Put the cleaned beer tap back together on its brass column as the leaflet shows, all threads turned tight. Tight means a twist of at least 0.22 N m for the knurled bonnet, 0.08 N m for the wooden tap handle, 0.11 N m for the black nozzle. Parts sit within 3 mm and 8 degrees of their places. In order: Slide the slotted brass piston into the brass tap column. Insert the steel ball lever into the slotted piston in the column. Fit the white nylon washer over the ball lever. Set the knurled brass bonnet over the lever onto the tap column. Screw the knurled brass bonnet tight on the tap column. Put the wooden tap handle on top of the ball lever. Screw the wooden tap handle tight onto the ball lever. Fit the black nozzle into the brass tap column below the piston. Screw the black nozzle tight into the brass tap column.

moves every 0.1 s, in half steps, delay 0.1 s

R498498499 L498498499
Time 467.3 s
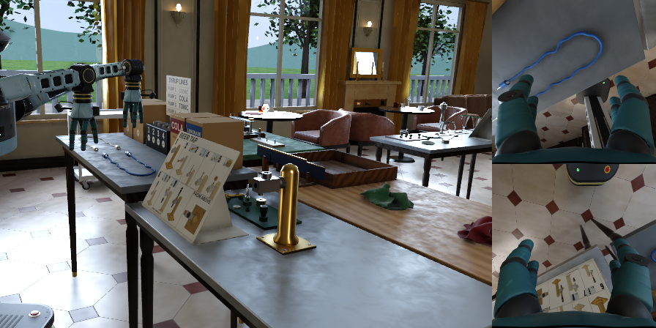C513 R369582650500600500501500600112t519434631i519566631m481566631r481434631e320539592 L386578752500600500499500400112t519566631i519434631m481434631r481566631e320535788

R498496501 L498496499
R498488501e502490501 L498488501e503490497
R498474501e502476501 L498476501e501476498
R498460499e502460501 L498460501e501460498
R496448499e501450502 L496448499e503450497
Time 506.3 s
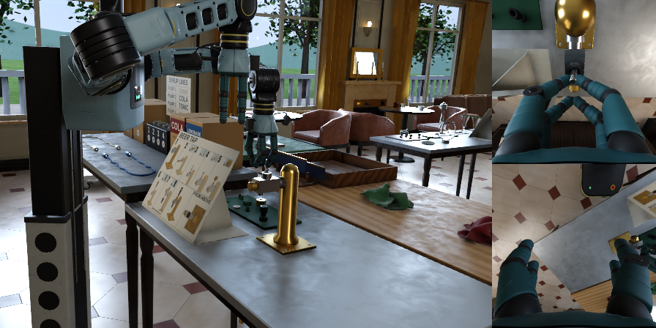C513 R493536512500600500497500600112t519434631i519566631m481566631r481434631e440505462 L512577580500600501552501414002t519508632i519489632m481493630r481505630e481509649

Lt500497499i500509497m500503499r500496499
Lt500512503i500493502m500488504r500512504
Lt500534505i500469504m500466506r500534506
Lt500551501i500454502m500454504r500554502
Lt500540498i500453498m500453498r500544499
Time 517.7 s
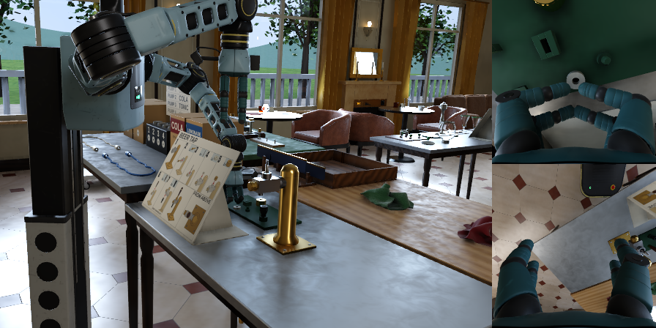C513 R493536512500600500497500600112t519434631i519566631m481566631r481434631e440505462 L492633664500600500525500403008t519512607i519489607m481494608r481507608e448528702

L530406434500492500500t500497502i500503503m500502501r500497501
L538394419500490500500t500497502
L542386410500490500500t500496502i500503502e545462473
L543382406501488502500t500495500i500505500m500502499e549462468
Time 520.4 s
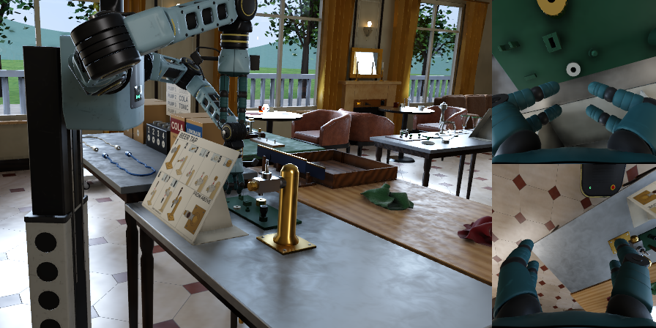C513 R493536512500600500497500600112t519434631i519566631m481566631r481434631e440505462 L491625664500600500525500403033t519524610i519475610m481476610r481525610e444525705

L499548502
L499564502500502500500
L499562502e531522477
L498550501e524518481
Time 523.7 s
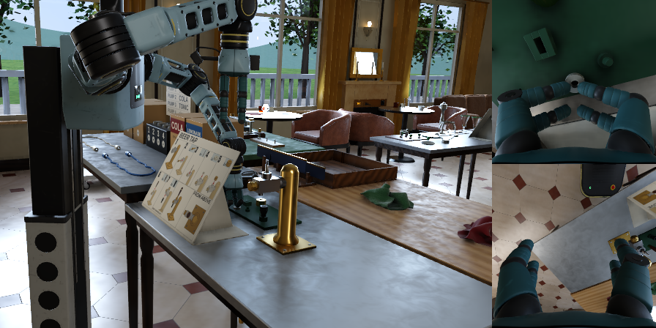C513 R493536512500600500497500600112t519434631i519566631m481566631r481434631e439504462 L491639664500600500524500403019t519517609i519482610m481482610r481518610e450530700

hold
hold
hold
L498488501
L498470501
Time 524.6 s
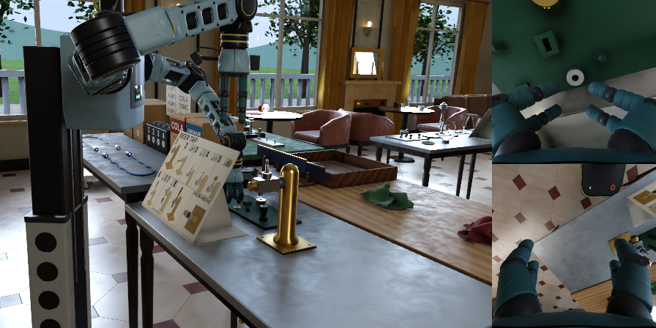C513 R493536512500600500497500600112t519434631i519566631m481566631r481434631e439504462 L491631664501600500524500403034t519525609i519475609m481476610r481525609e446526703

L498462501
L498476501
L498488501
hold
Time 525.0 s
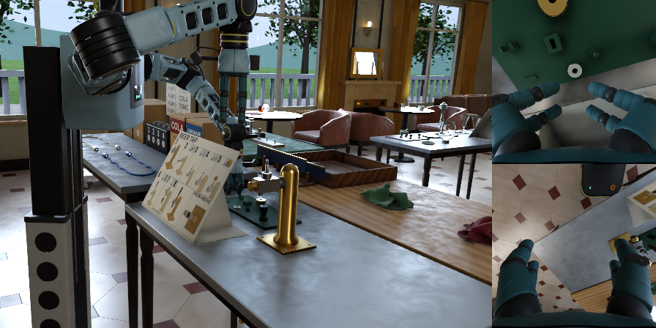C513 R493536512500600500497500600112t519434631i519566631m481566631r481434631e440504462 L491625665501600500524500403034t519525609i519475609m481476610r481525609e444525705

hold
hold
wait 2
L499524498
L499550498498500501500
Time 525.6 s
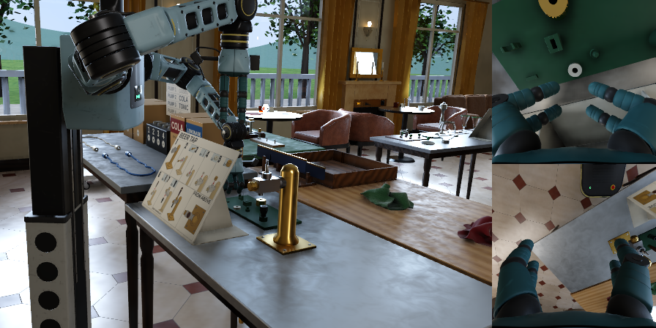C513 R493536512500600500497500600112t519434631i519566631m481566631r481434631e440504462 L491626665500600500524500403034t519525609i519475609m481476610r481525609e445525705

L499566496
L498564499
L498552499
L496538501e519514485
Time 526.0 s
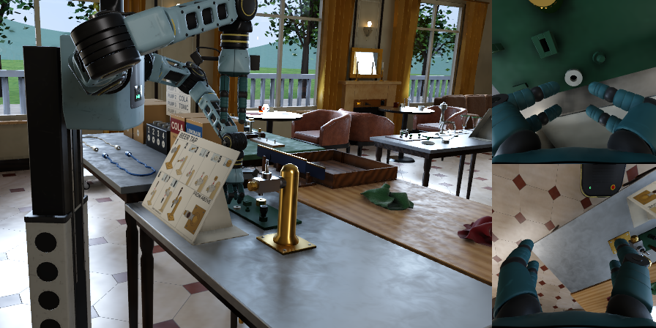C513 R493536512500600500497500600112t519434631i519566631m481566631r481434631e440504462 L492636664500600500524500403034t519525609i519475609m481475610r481525609e449529701

L498522501
hold
L498502501
hold
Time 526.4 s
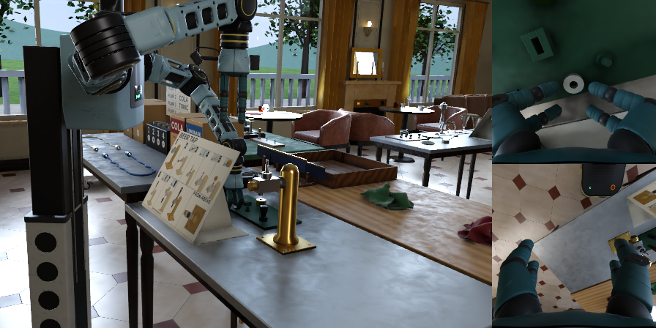C513 R493536512500600500497500600112t519434631i519566631m481566631r481434631e439504462 L492639664500600500524500403034t519525609i519475609m481475610r481525609e450530700

hold
Lt500495500i500505500m500504500r500495500
hold
Lt500495500m500505500r500495500
Lt500495500i500505500m500505500r500495500
Lt500495500i500505500m500505500r500495500
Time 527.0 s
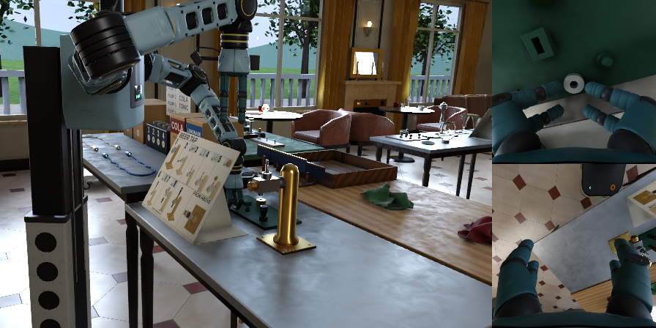C513 R493536512500600500497500600112t519434631i519566631m481566631r481434631e439504462 L491639664500600500524500403024t519520609i519480609m481480610r481520609e450530700

Lt500495500i500505500m500505500r500495500
Lt500495500i500505500m500505500r500495500
Lt500495500i500505500m500505500r500495500
Lt500500499i500501500m500505500r500495500
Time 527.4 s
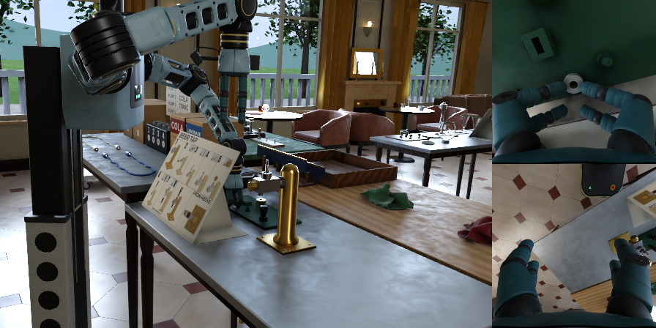C513 R493536512500600500497500600112t519434631i519566631m481566631r481434631e439504462 L491639664500600500524500403015t519515610i519484610m481485609r481514609e450530700

Li500501499m500505500r500495500
Lm500505500r500495500
Lm500505500r500495500
Lm500505500r500495500
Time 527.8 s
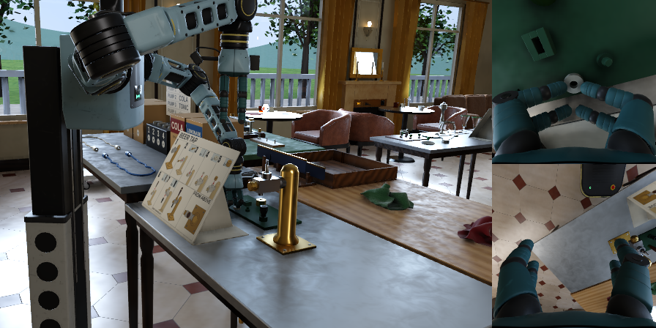C513 R493536512500600500497500600112t519434631i519566631m481566631r481434631e439504462 L491639664500600500524500403015t519515609i519484610m481491609r481509609e450530700

Lt500498499i500503498m500501498r500499498
Lt500497498i500505497m500503497r500498497
hold
Lt500496498i500506497r500497498
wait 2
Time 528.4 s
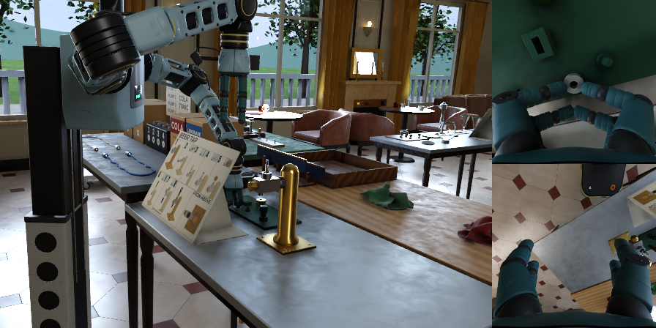C513 R493536512500600500497500600112t519434631i519566631m481566631r481434631e439504462 L491639664500600500524500403015t519515609i519484610m481493608r481506608e450530700

L498492501
L498484501
L498478501
L499474498
L501474496
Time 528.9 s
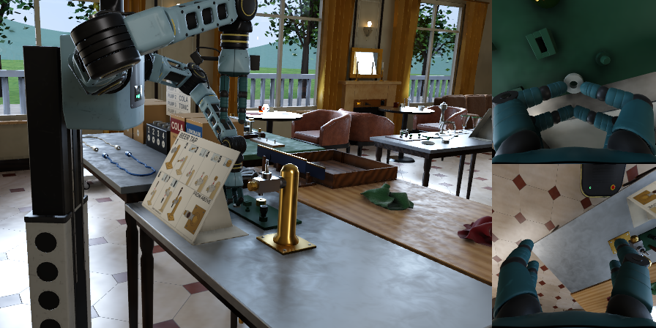C513 R493536512500600500497500600112t519434631i519566631m481566631r481434631e439504462 L491636664500600500524500403015t519515609i519484610m481493608r481506608e449529701

L502472493
L507464481500498500500
L515450465500494500500
L526430441500492500500
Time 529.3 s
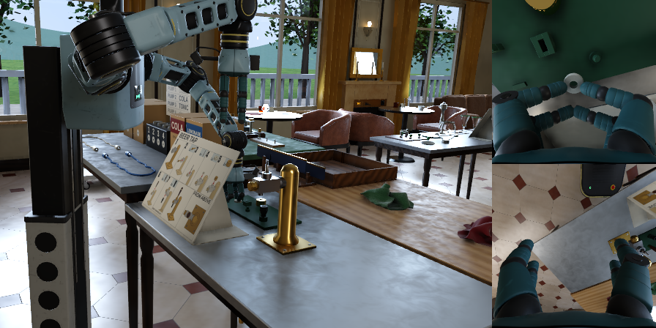C513 R493536512500600500497500600112t519434631i519566631m481566631r481434631e439504462 L493630662500600500525500403011t519513608i519486609m481493608r481506608e449527702

L534412425501490502500m500503498
L540398410500490500500t500499500i500502499r500497498
L542390404500490500500t500497502i500503502m500502501r500498501e551466466
L544388401500488500500t500497502e558462455
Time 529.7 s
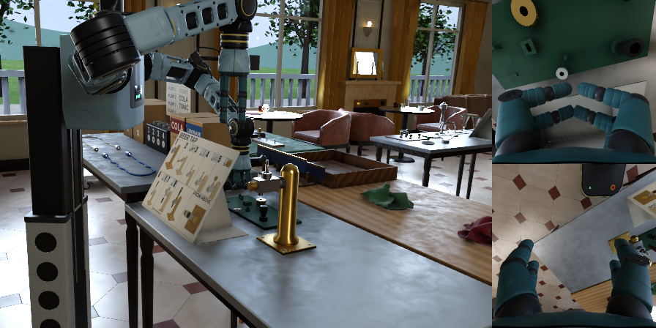C513 R493536512500600500497500600112t519434631i519566631m481566631r481434631e440504462 L500613646501600500531500405003t519510608i519491608m481493609r481506609e454523699

L544386401501488502500t500496501i500503502
L543388399501488502500t500495501i500504501
L533412416t500499499i500501499m500503498r500498498
Lt500498498i500503497m500506496r500494496
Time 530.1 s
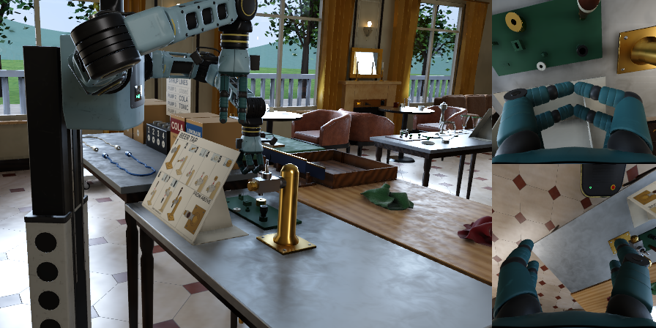C513 R493536512500600500497500600112t519434631i519566631m481566631r481434631e439504462 L507597632500600500537500407000t519507610i519493609m481493610r481506610e464516690

L505480480498498501500t500499498i500503498m500505497r500495497
L499494496
Lr500496498
Lm500504497
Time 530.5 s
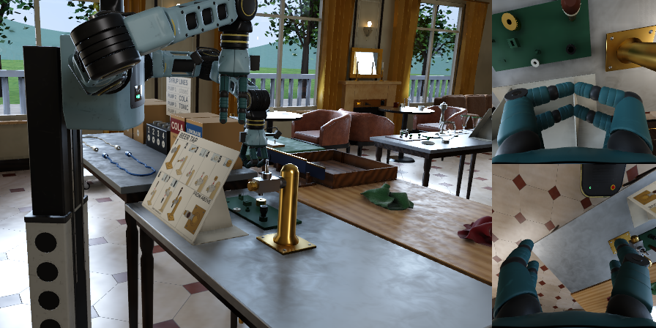C513 R493536512500600500497500600112t519434631i519566631m481566631r481434631e439504462 L508595629500600500537500407000t519507608i519494608m481494610r481506610e465516689

Li500502499r500497497
L497502503m500503497
L488516516500502500500t500503501i500497500m500498499r500502499
L478536535500506500500t500511501i500489501m500488500r500512500
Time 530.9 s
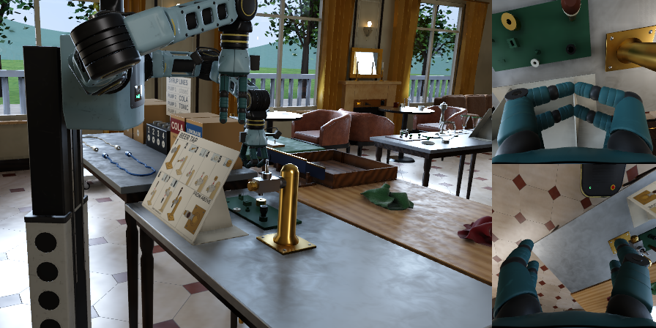C513 R493536512500600500497500600112t519434631i519566631m481566631r481434631e439504462 L507596631499600500537500407000t519508609i519493609m481493610r481507609e465516689

L464562559500508500500t500514501i500483501m500481500r500519500
L457580578500510500500t500515500i500484501m500483500r500518500
L447592589500512500500t500509500r500511500
L446596591500512500500
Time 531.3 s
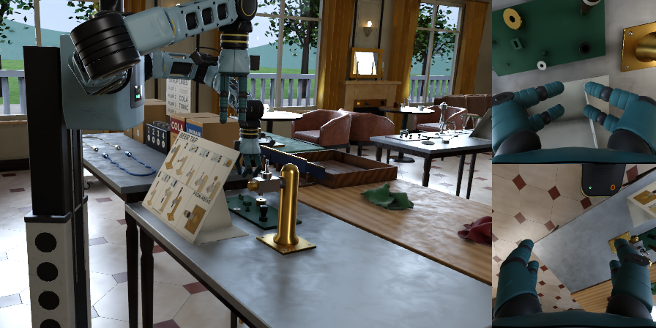C513 R493536512500600500497500600112t519434631i519566631m481566631r481434631e439504462 L500609643499600500531500405031t519524609i519476610m481475610r481525610e458520696

L447592589501512498500
L452584581501512498500
L461566564502510499500m500501500r500499500
L471548547
